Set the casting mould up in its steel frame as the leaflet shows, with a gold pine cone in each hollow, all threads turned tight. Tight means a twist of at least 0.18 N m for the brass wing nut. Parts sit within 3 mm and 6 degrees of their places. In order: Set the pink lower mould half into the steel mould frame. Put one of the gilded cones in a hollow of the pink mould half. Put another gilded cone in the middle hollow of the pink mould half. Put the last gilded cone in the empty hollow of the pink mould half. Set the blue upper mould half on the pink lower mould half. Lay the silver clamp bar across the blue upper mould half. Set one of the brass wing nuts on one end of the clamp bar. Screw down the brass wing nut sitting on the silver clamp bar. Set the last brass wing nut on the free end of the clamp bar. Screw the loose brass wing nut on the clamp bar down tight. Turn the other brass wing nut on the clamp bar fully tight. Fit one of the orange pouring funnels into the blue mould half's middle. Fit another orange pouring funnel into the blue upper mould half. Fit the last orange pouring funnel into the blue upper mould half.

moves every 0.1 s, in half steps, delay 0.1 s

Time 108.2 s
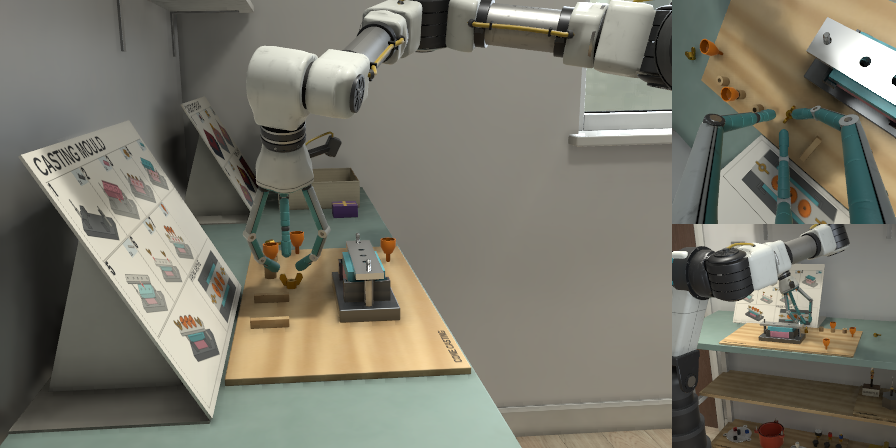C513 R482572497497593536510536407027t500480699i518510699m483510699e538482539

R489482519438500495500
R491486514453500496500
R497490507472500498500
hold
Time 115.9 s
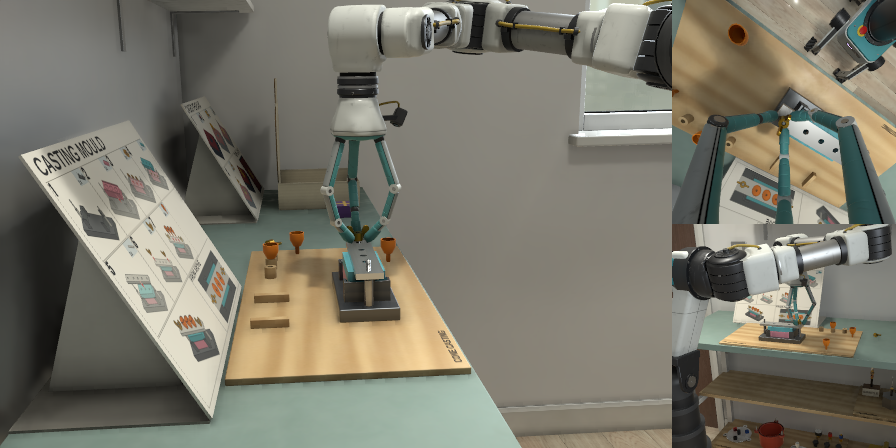C513 R509563501499600500513500401022t500482699i515509699m485509699e564484574

hold
hold
hold
R505494498
R513490500
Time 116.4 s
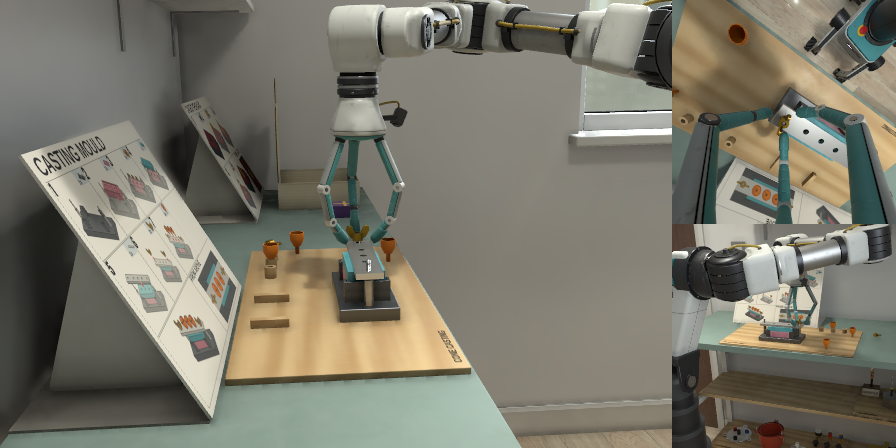C513 R509563501499600500513500401039t500474700i523513699m477513699e564484574

R521486503
R527484504
R523484507
R512488508
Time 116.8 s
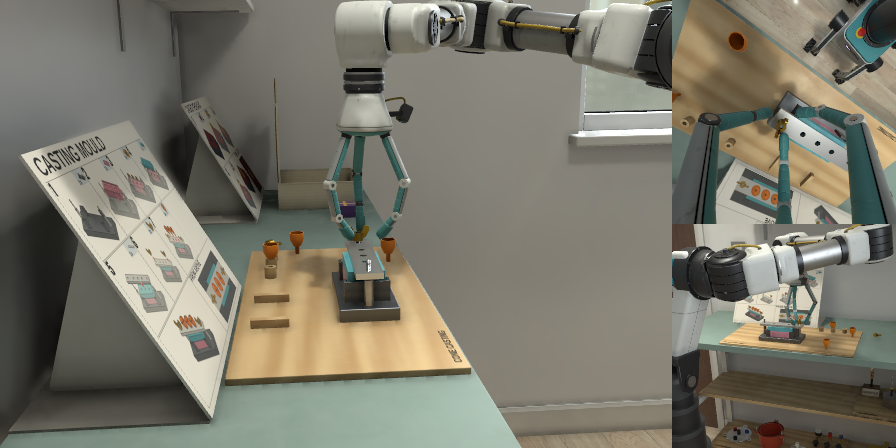C513 R512562502499600500513500401039t500474700i523513699m477513699e566483576

R499492511
R491496514
R492498516
R497498521
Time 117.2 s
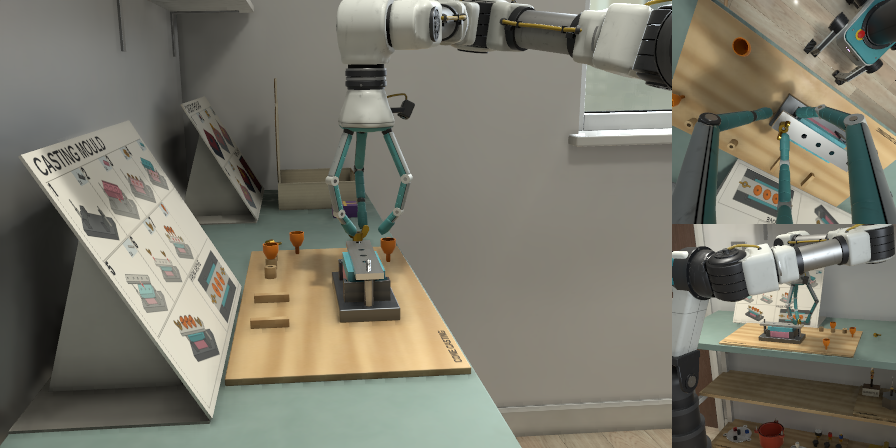C513 R511561504499600500513500401040t500474700i523513699m478516699e567483577

R503498521
R507498523m498494500
R512500521m499492500
R517500519m501490499
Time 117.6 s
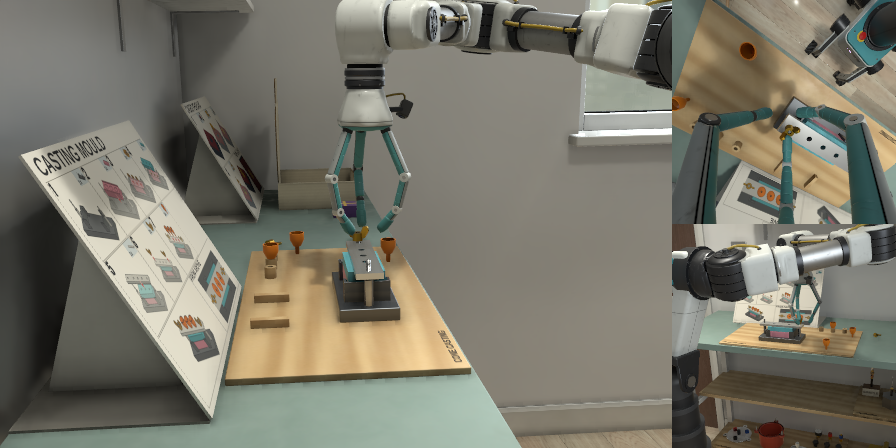C513 R512561507499600500514500401044t500474700i523513699m474520700e570484579

R523500517m503488499
R525500512m506489498
R529498505m508491498
R528498498m509495498
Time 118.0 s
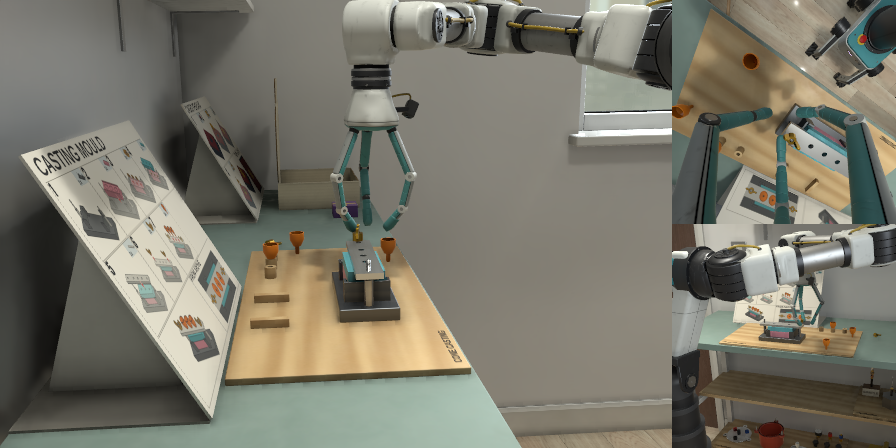C513 R514561509499600500513500401042t500474700i523513699m472510700e572484581

R525498490
R521498483
R515498478m503503500
R511498476m502504500
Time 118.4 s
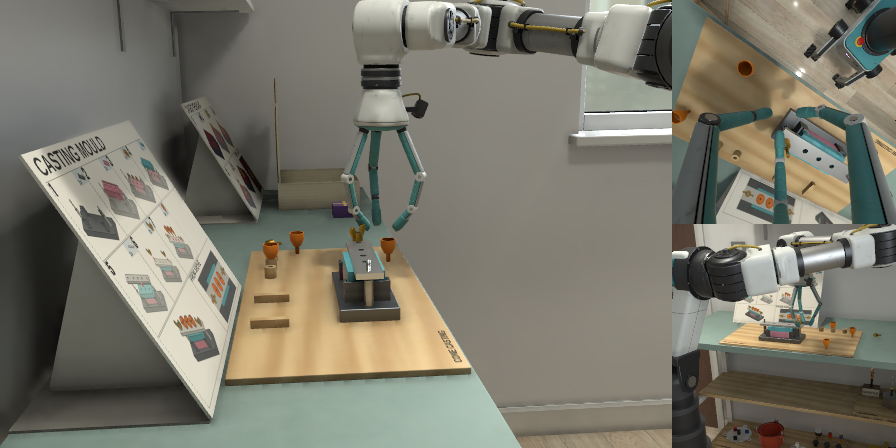C513 R518561508499600500513500401037t500474700i523513699m478504698e574485582

R506498474m501506501
R499498473m499508501
R493498472m498510501e484494488
R487498476m496511502e483490485
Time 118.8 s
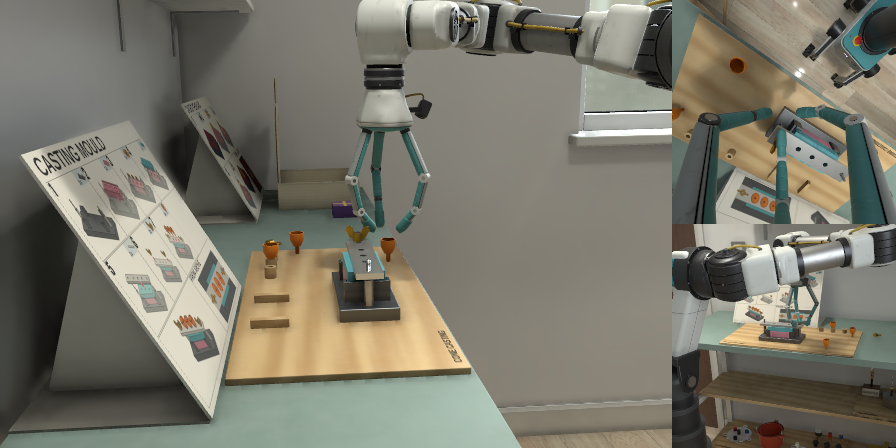C513 R518561505499600500513500401035t500474700i523513699m482508698e571484580

R482498478m495510502e481494484
R479500483m494509502
R478500490m492508502
R477500498m491505502
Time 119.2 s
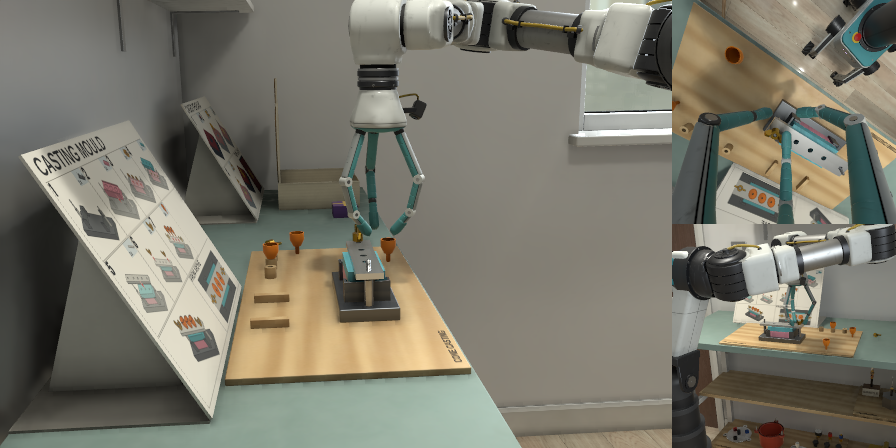C513 R515561502499600500513500401039t500474700i523513699m481518699e568483577

R478498505
R481498511m494500501
R484498515m495498501
R490498517m495496501
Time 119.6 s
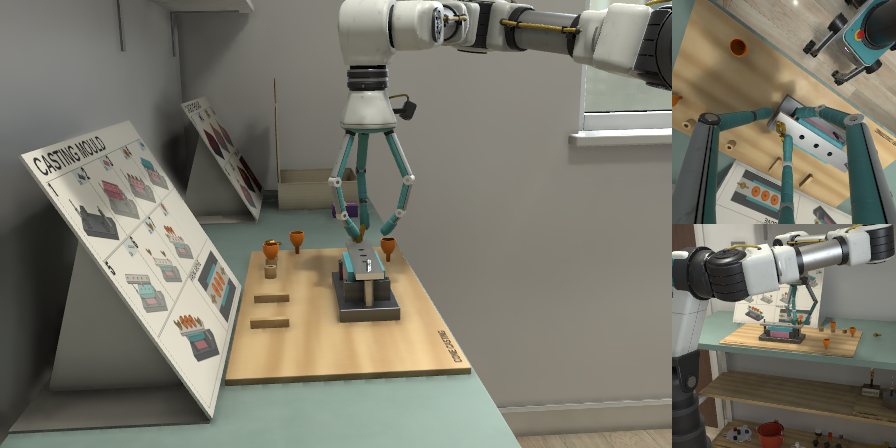C513 R512561503499600500514500401042t500474700i523513699m477520700e567483577

R495498520m496495500
R501498521m497493500
R508498521m498492499
R514498522m499491499
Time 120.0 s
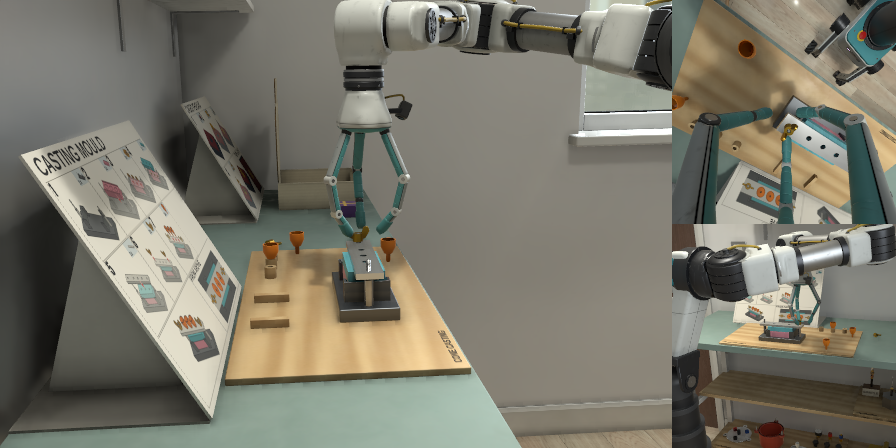C513 R511561506499600500514500401044t500474700i523513699m474519701e569484578

R520498518m500490499
R524498516m503490499
R526498510m506492498
R528498502m509494498
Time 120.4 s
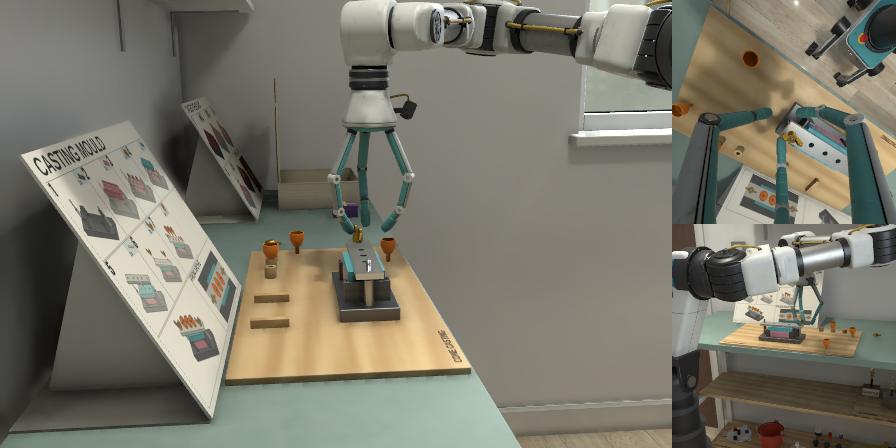C513 R514561509499600500513500401044t500474700i523513699m469512700e572484580

R526498497m509496498
R523498489m508498499
R521498483
R517498479m503503500
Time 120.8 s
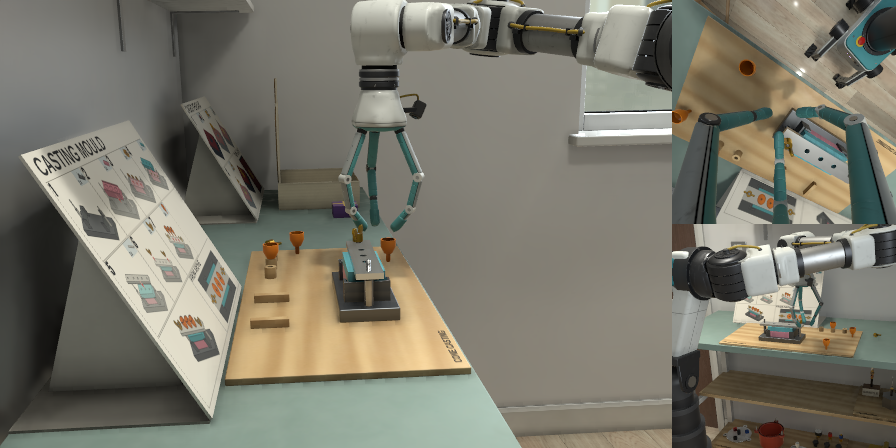C513 R518561509499600500513500401037t500474700i523513699m477504698e574485582

R512498475m502505500e494490495
R504498473m501507501e487492490
R498498472m500509501
R490498473m498511502
